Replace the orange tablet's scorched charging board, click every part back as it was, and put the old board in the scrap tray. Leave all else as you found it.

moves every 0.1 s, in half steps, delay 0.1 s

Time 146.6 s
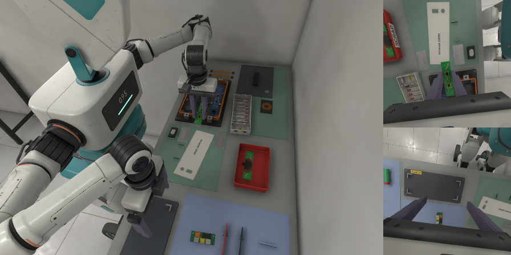C549 R466657312501600501525499597128e408597265 L496665414501600499403501525027e498611488

L480506605
L478508606
L478514606
L481524601
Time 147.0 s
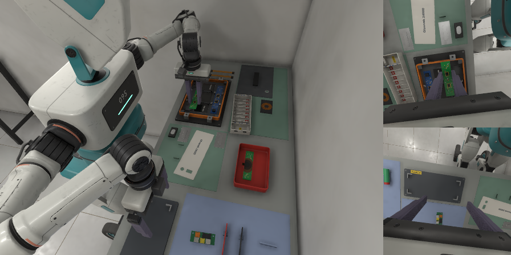C549 R466657312501600501525499597128e408597265 L492666434500600499403501525027e487614505

L485530579
L489532555
L496520528
hold
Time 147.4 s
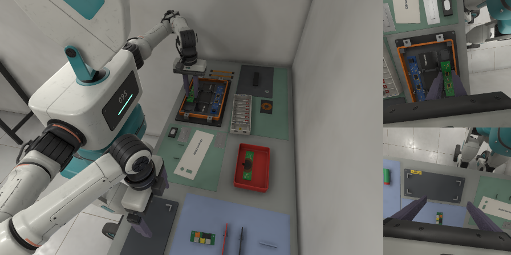C549 R466657312501600500525499597128e408597265 L489673450500600500403500525027e469619520

L500500500
hold
L500502500501500502500
L500512500504500507500
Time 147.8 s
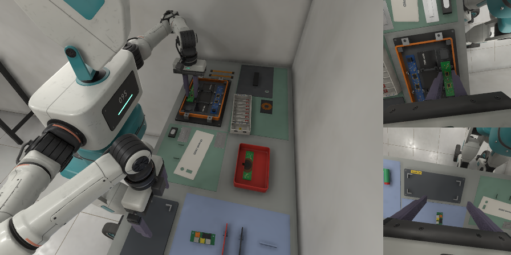C549 R466657312501600500525500597128e408597265 L489673450500600500403500525027e468619521

L500520500508500512500
L500518500
L500512500
L498506501498500501500
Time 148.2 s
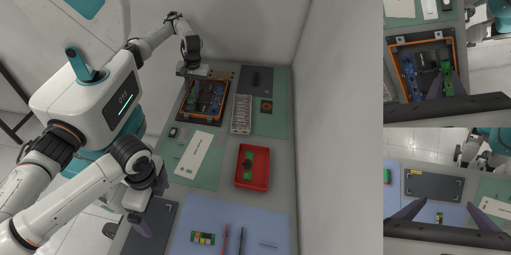C549 R466657312501600500525500597128e408597265 L489676450494600504403493525027e472620519

L499502498
L501500498498500499500
L502502499497500497500
L500504500496500493500
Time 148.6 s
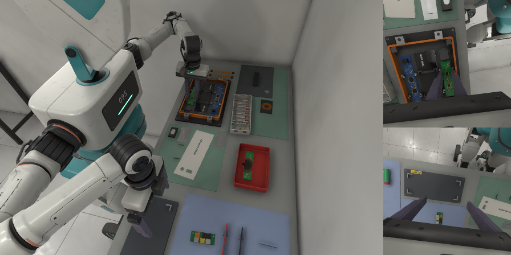C549 R466657312501600500525500597128e408597265 L489677450494600502403494525027e471620519

L500504500497500488500
L500502500498500492500
hold
hold
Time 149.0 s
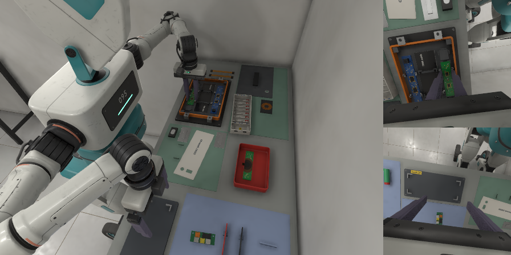C549 R466657312501600500525500597128e408597265 L489678450500600500403500525027e468621521

L500500500500500500510
L500500500500500500504
hold
hold
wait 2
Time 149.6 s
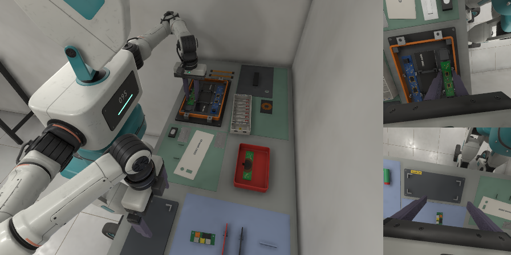C549 R466657312501600500525500597128e408597265 L489678450500600500403500525030e468621521

L500488500
L500468500
L501452502500490500490
L502452506500476500491
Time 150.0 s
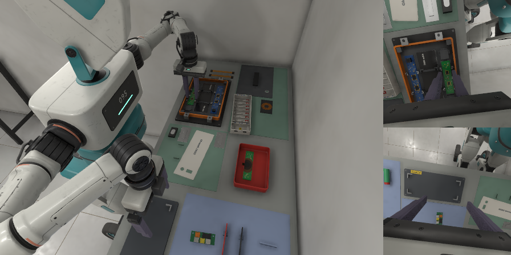C549 R466657312501600500525500597128e408597265 L489673450500600500403500524021e468620521

L506468513500466500500
L510484522500464500500
L513494532500464500500
L518496541500462500500
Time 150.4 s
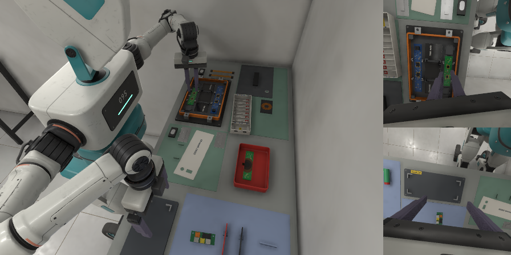C549 R466657312501600500525500597128e408597265 L491667454500600500400500495022e465619522

L522498550500462500500
L527498559500464500500
L529498565502464499500
L530498568502464499500
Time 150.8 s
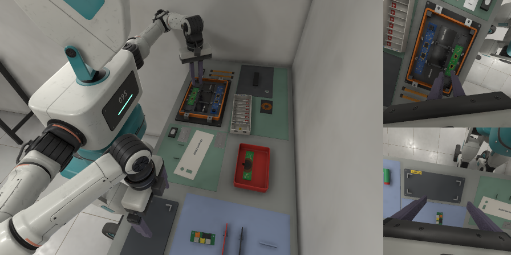C549 R466657312501600500525499597128e408597265 L496666465500600499404500471022e458620526

L530500570500464500500
L531500572500464500500
L533500572502462499500
L532500570502462499500
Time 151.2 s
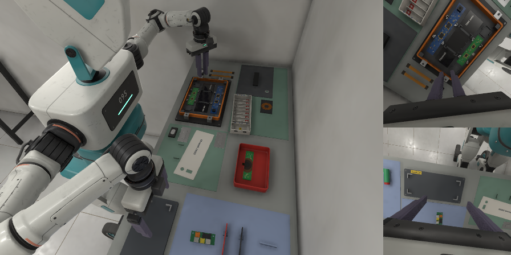C549 R466657312501600500525499597128e408597265 L503666481500600499417499445022e449621528

L530502568502464499500e488508503
L529502567502464499500
L528502561502464499500
L523504552502464499500
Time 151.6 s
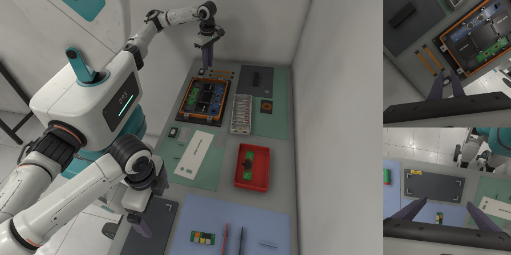C549 R466657312501600500525500597128e408597265 L510667497499600500438499421022e446622529

L518512543500464500500
L516522535500464500500
L511534524502464499500
L506540515501462498500
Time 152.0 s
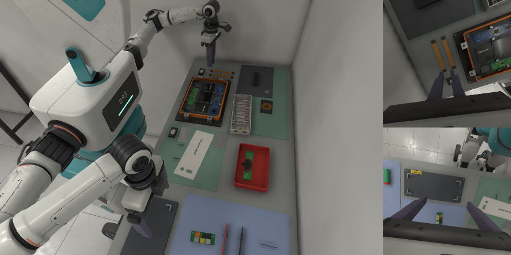C549 R466657312501600500525500597128e408597265 L513670505499600499460499409022e445622529

L505534509501472498500
L501516504500488500500
hold
hold
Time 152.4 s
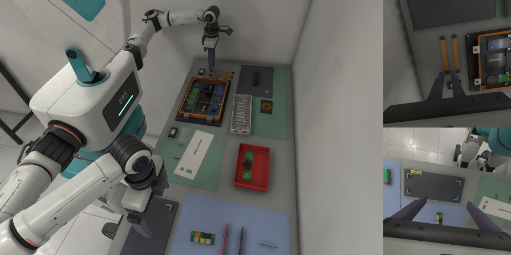C549 R466657312501600500525500597128e408597265 L514676506500600500476500403022e444622530

hold
L501512498
L502526499
L500526500
L500516500
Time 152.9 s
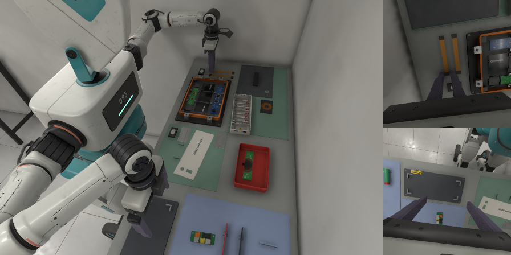C549 R466657312501600500525500597128e408597265 L514679506499600500475500403022e444622530

L500508500
hold
L500500500500500500478
hold
hold
